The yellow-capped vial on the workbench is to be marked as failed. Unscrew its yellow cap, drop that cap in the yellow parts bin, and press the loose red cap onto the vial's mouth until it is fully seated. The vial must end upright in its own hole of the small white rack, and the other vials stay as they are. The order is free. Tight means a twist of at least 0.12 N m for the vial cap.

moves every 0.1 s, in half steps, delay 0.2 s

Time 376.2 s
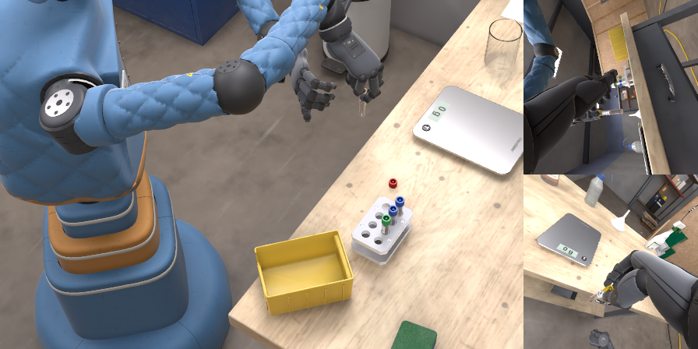C551 R531820558500600500567500426007t516534623i524557624m506557623r486543556e472764509 L518839572590517460534532589000t567405579i527419605m506415610r484421606e446808674

L492488473530500468500
L491492471527500479500
L492492481517500489500
L494494494
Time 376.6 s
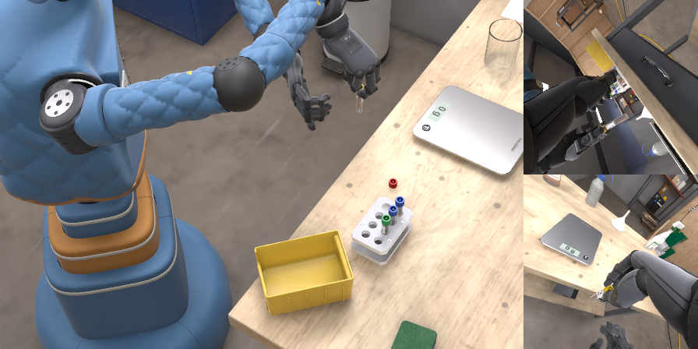C551 R530819560500600500567500426007t516534623i524557624m506557623r486543556e472763511 L517836565592501462538496592000t567405579i527419605m506415610r484421606e448805670

hold
hold
hold
hold
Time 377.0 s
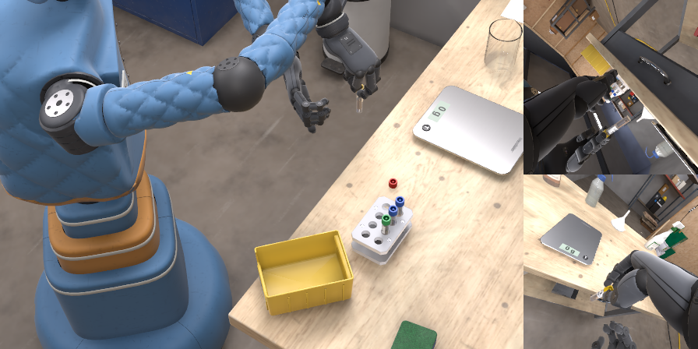C551 R530819560500600500567500426007t516534623i524557624m506557623r486543556e472763511 L517835565592500462538493592000t567405579i527419605m506415610r484421606e449804669

hold
R497498499
hold
hold
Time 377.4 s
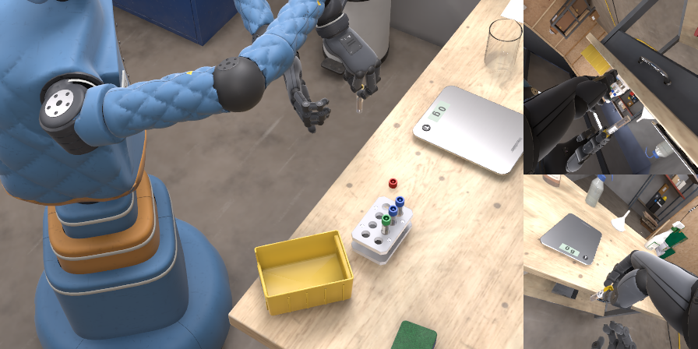C551 R530819560500600500567500426007t516534623i524557624m506557623r486543556e472763511 L517835565592500462538493592000t567405579i527419605m506415610r484421606e449804669

R497496499
hold
L504496495
L519496492
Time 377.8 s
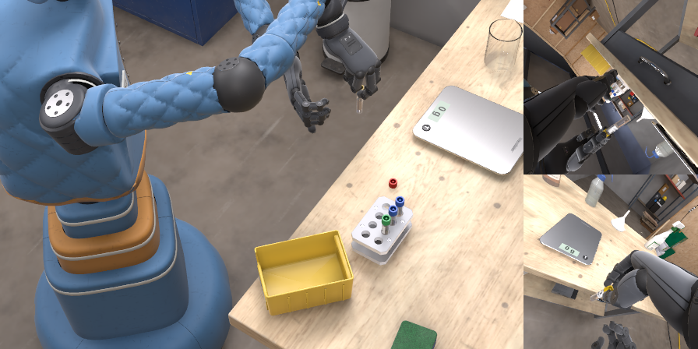C551 R530819560500600500567500426007t516534623i524557624m506557623r486543556e472763510 L517835565592500462538493592000t567405579i527419605m506415610r484421606e449804669

L534496486
L543496483
L551496481
L554496482
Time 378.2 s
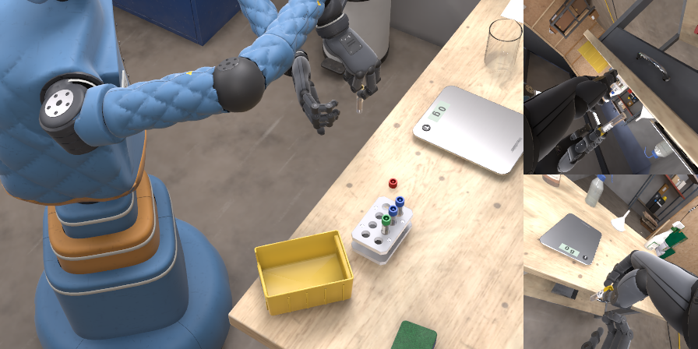C551 R530819560500600500567500426007t516534623i524557624m506557623r486543556e472763510 L523835562592500462538493592000t567405579i527419605m506415610r484421606e449806666

L550494484
L545494487
L536496492
L526496497
